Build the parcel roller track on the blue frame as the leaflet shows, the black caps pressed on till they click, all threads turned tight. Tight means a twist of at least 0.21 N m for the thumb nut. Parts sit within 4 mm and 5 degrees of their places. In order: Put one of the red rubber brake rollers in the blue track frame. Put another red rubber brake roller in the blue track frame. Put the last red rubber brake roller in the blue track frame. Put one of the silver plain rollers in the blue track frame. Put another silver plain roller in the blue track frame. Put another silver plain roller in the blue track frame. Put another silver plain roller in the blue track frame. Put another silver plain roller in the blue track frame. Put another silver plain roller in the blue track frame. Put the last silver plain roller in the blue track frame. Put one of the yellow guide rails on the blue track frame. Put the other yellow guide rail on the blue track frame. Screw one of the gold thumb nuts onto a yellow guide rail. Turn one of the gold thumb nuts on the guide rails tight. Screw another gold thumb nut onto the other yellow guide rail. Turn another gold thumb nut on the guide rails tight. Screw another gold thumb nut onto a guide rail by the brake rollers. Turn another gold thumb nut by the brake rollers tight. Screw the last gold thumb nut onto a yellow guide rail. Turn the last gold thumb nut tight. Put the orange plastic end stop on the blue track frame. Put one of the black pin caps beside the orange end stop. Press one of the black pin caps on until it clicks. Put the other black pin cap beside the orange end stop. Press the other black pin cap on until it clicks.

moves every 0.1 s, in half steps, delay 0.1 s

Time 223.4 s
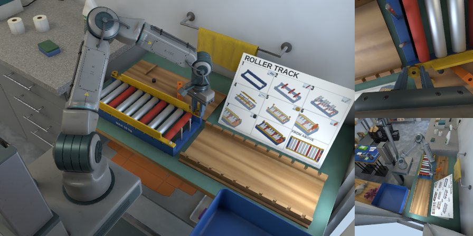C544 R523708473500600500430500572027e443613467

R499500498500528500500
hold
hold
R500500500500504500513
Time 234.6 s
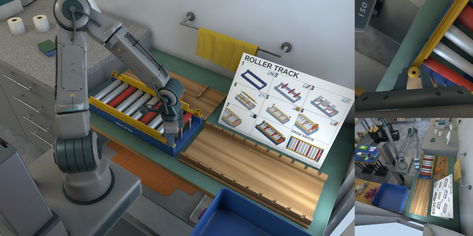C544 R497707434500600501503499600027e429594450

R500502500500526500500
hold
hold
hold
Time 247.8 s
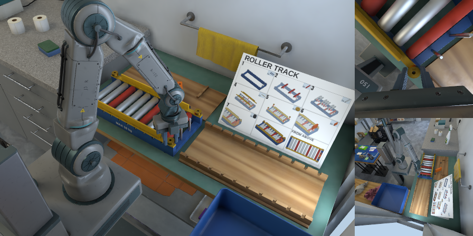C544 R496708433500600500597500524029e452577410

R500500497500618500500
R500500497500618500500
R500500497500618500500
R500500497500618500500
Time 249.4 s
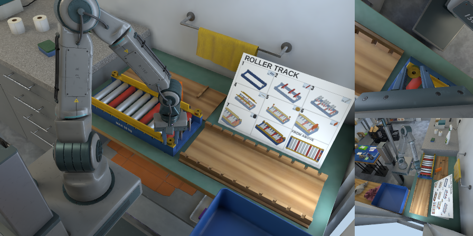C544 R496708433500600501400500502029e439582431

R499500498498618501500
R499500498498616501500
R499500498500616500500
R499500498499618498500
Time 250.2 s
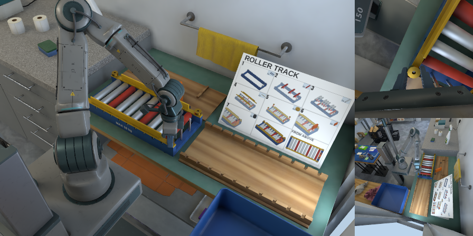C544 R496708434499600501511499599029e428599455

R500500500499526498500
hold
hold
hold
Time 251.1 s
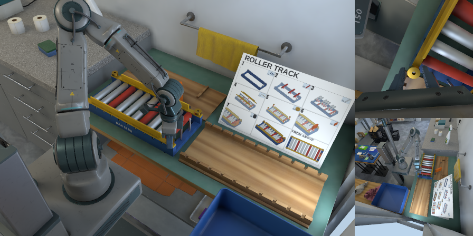C544 R496708433500600500484500599040e429596452

R501500502500376500500
R500498500500376500500
R500498500500376500500
R500500497500378500500
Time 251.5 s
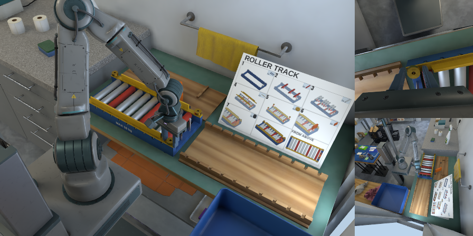C544 R496708434500600500419500559040e434588442

R499500498500378500500
R500500500500378500500
R500500500501378502500
R502500499498378501500
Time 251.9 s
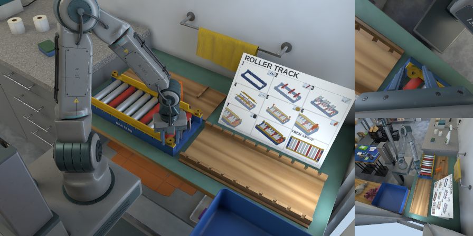C544 R496708433501600500403501474040e440581429

R502500499500378500500
R500498500500378500500
R500498500500378500500
R500500500500376500500
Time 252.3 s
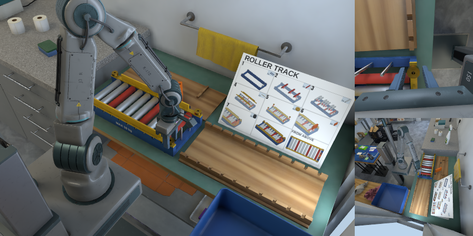C544 R497708433501600500469501405040e446578419

R500502500498378501500
R500500500500378500500
R501500502500378500500
R500500500500378500500e509498488
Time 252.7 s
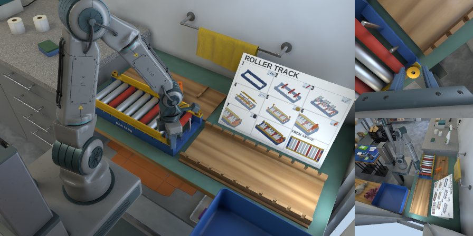C544 R496708433500600501554500416040e449577414

R500500500500376500500
R500500500500376500500
R500500500500378500500
R500500500500384500500
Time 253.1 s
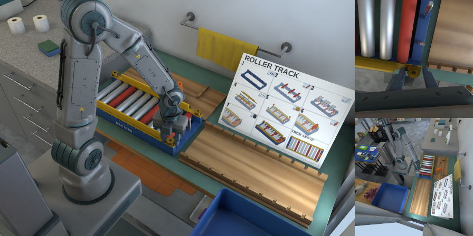C544 R497708433500600501599500489040e451577411

R500498500500410500500
R500498500500444500460
R500500500500474500500
hold
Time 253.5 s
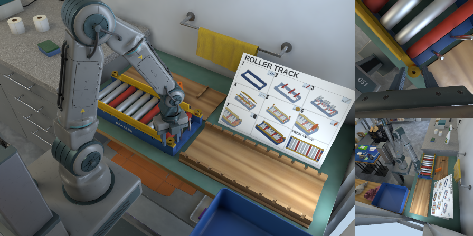C544 R497708433499600501590500544028e452577410

hold
hold
hold
R500502500500546500500
R500502500500592500500
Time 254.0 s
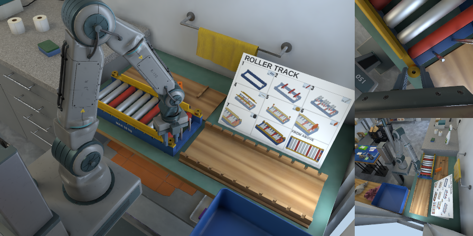C544 R497708433499600501590500543028e452577410

R500500500500614500500
R500500500500614500500
R500500500500614500500e489502521
R501500502500616500500
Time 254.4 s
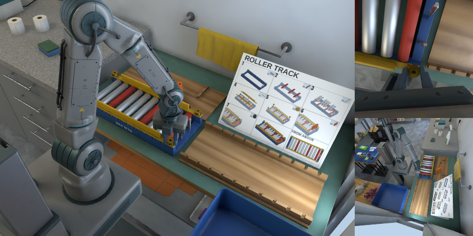C544 R496708433500600501589500455027e450577413

R502500499500616500500
R502500499500616500500
R502500499500614500500
R502500499500614500500
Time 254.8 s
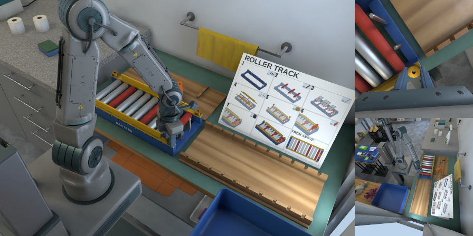C544 R496708433500600501527500404027e448578417

R502500499500616500500
R502500499500616500500
R502500499500614500500
R500500497500614500500e481512535
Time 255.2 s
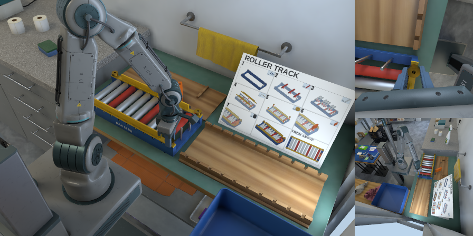C544 R496708434500600500448500415027e445579422

R500500497500616500500
R500500497500616500500
R500500497500616500500
R499502496500616500500
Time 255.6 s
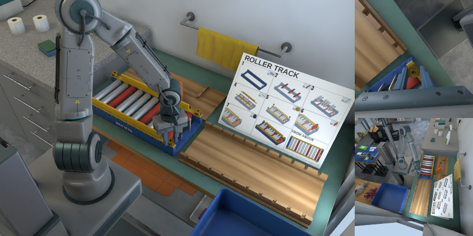C544 R496708434500600500404500471027e441581428

R499502496500614500500
R499502496500614500500e469532562
R499502496498616501500
R498502497498614501500
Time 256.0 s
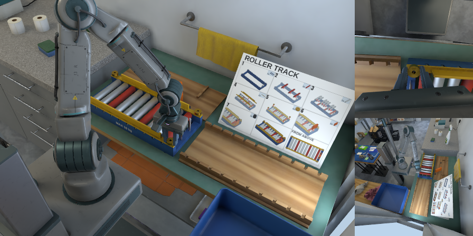C544 R497708434500600501420500560027e434588441

R498502497498600501500
R498502497498584501500
R498502497498566501500
R498502497498548501500
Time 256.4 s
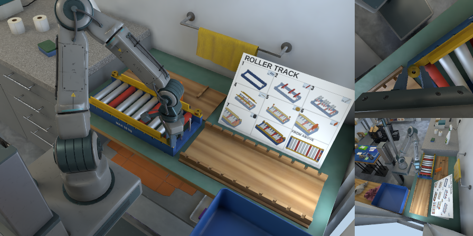C544 R497708434500600501470499595027e430595451

R497502500498526501500
hold
hold
R497500500498534501500
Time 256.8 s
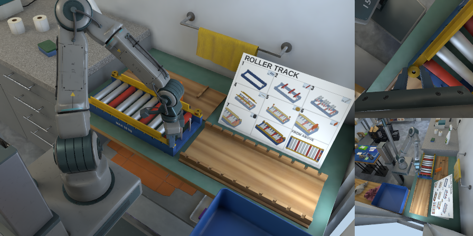C544 R497708434500600501482499598027e429596453

R497500500498564501500
R497500500500552500500
hold
hold
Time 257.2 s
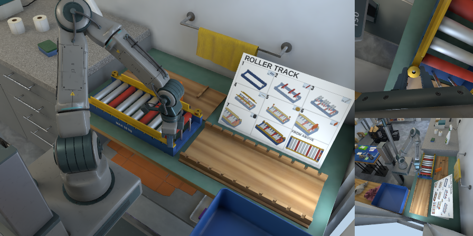C544 R497708434500600501512499599027e427600457

hold
R497500500500512503500
R497500500500522503500
R497500500500520500500
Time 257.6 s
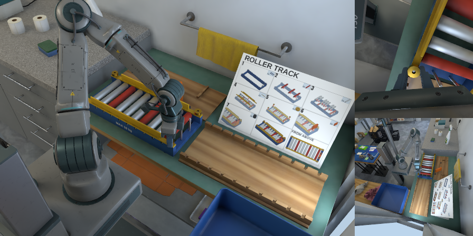C544 R497708434500600501519499598027e427601458

hold
hold
R497502500501502502513
hold
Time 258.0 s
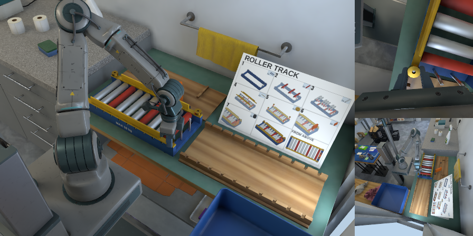C544 R497708434501600501522499597027e427602458

hold
R500500500
hold
hold
R500490500e492504503
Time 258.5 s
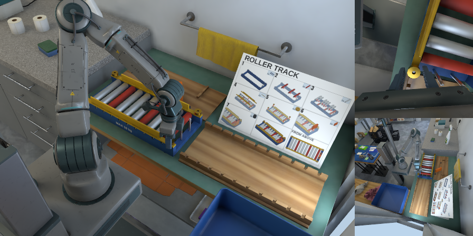C544 R497708434500600501523499597040e427602458

R500478500498498501500e483508508
R501464504498486501500e474508505
R502456516500468500494e471496492
R504454540500442500500e472478476
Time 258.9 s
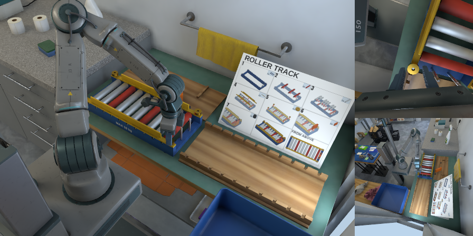C544 R497701435500600500513500599036e422603458

R508460565500418500500e479468466
R510472581500406500500
R512482584500404500500
R512488587500404500500
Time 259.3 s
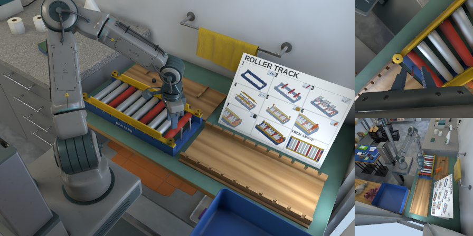C544 R498695450500600500451500587034e420597452

R513492589501404502500
R512496590501404502500
R510498588502404499500
R512498590502408499500
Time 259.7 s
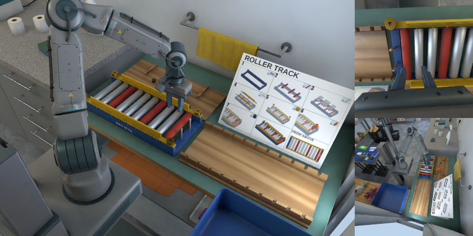C544 R500694469500600500406500535034e425594450

R513500591500420500500
R515504597500450500500
R513506601501480502500
R513510604501496502500e515552552
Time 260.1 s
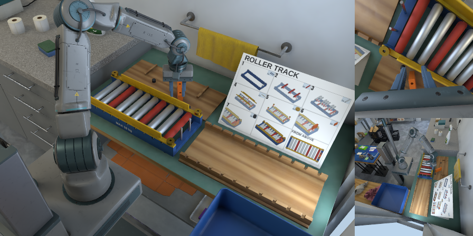C544 R503694489500600499400500496034e430599456

R513516601e515558555
R510526591
R509534574
R507534545
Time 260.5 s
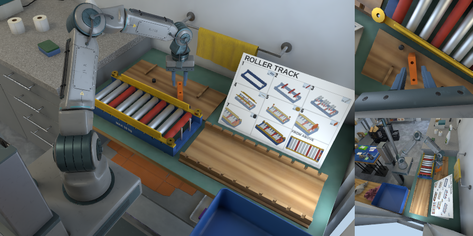C544 R505699508500600499400500496034e434611466

R503528520
R499514506502500499500
hold
R500500500
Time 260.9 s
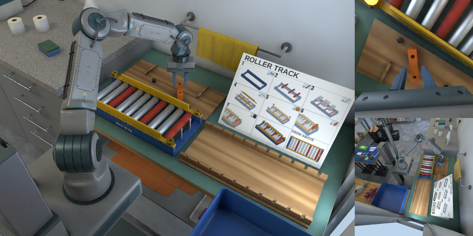C544 R505703511500600500400500496034e434614468

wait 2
R500508500
R501520502
R503534500
R502542499
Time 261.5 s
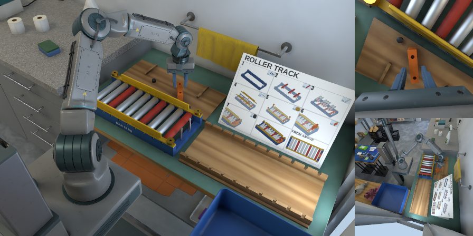C544 R505705511500600500400500496034e435615469

R500536500
R500524500
R500512500
hold
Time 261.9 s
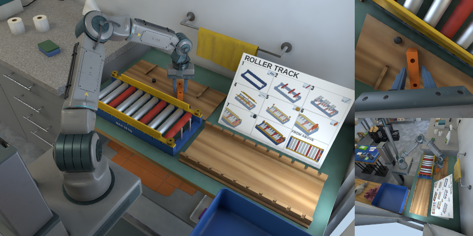C544 R505712511500600500400500496034e436618471

R500500500
R500498500502500499466
hold
hold
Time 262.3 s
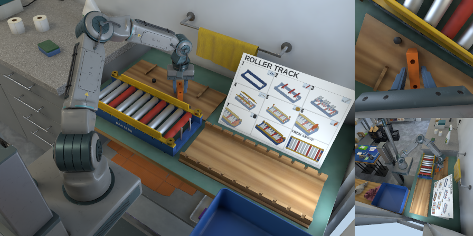C544 R505712511501600500400501496021e435617471

hold
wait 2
R500488500501496502500
R500472497501488502500
R501448492500464500500
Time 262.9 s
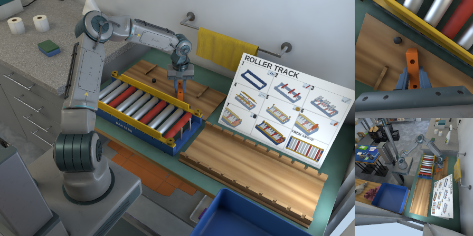C544 R505711511500600501400500494021e436616470

R501428484499438498500
R503420468500416500500e506440452
R504422449498406501500
R506436432498402501500
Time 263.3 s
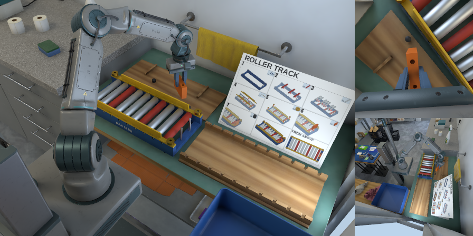C544 R506697506500600501414501449021e437604460

R507450418500400500500
R507468408500398500500
R508480405500398500500
R508492403498400501500
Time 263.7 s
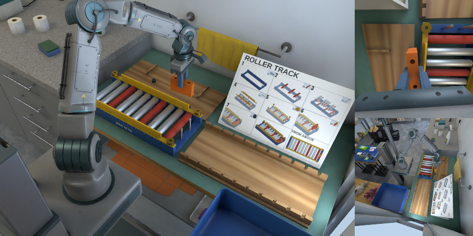C544 R507688489500600501470501405021e441590443

R508498403500400500500
R508500403499400498500
R508502405499400498500e512470435
R507504408499404498500e511476443
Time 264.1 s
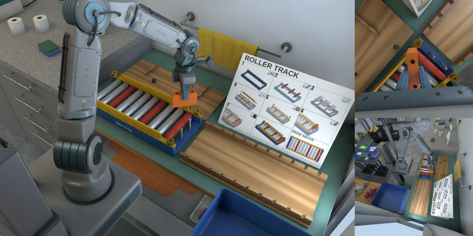C544 R509687469500600501540501408021e446582428

R506508417498412501500e512482450
R505510438498440501500
R505512464500468500500
R502508486500488500500
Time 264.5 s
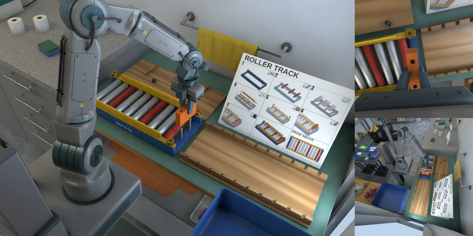C544 R511689453500600501581501441021e448579420

hold
R500500500
hold
hold
R500504500
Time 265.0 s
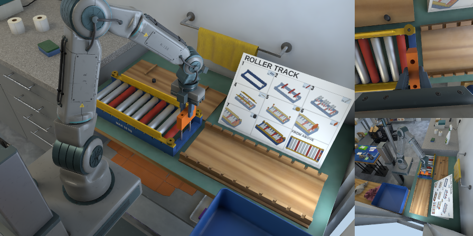C544 R511690452500600501583501444021e448579420

R498508501499498498500
R498510501
R500510500
R502512499
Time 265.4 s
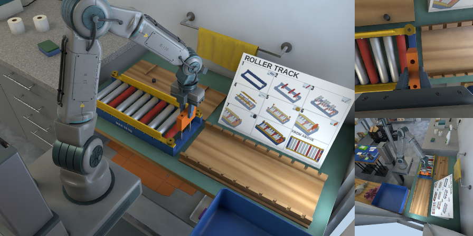C544 R511692453500600500583500445021e449580421

R500510500
R500506500
hold
hold
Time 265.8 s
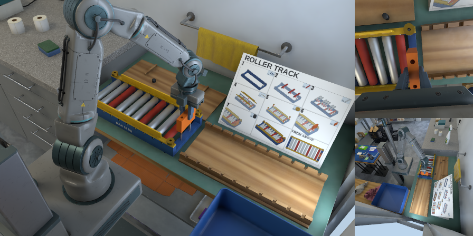C544 R511694453500600500583500444021e449580422

R500526500
R500552500
R500566500
R500562500
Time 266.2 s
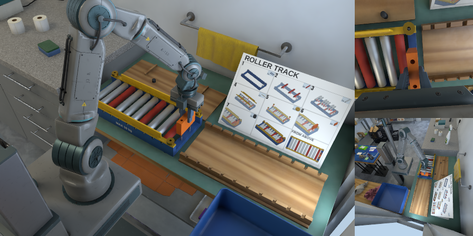C544 R511701453500600500583500444021e453583427

R499544498
R500526500500500500510
R500510500500500500508
hold
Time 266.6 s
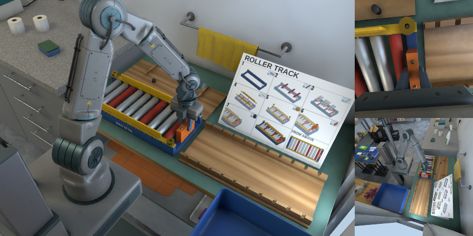C544 R511709452500600500583500444031e456585431

R500500500
hold
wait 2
R500490500
R500478500
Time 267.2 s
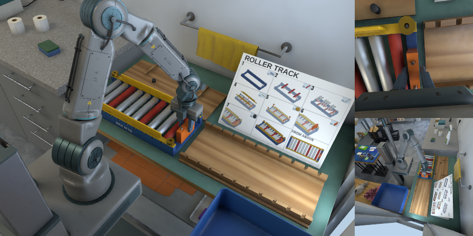C544 R511709453500600500583500444029e455585431

R500466500
R501460504
R504460525
R506468551
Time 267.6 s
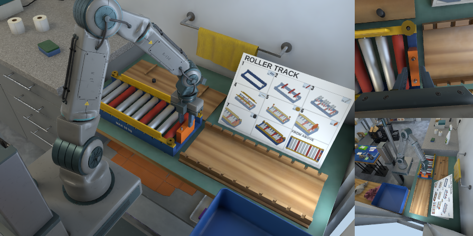C544 R511701454500600500583500444029e452583427

R509478577
R510488594
R511498603500502500500e504532560
R513508604e508540565
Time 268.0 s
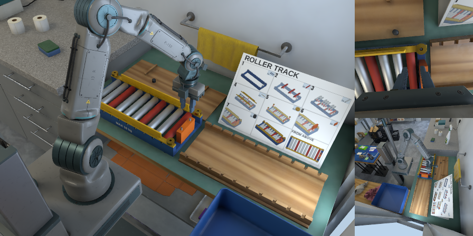C544 R512698470500600500583500444029e452585433

R512524600e513546566
R510540588e518550562
R508556565503500500500e519548554
R505564542
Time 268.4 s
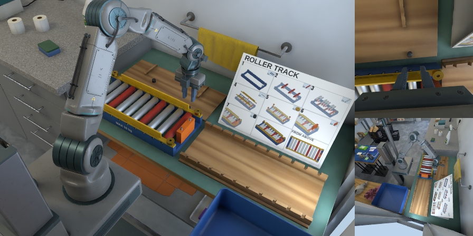C544 R514705491500600500583500444029e455597449

R502552519
R501534507
R500516500
hold
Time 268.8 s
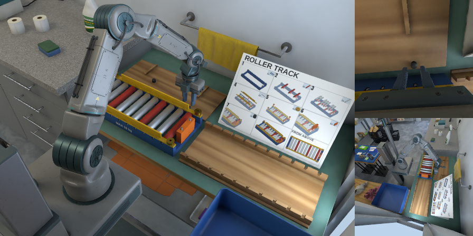C544 R515713494500600501583500444029e457602453

hold
hold
R500506500
R500516500
R500528500
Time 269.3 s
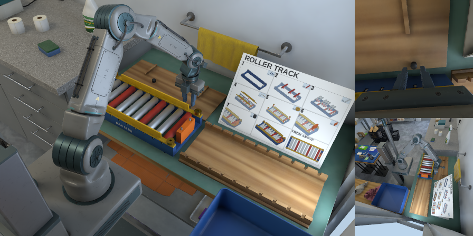C544 R515714494500600501583500444029e458602454

R500532500
R502528499
R502520499
R500510500500502500500
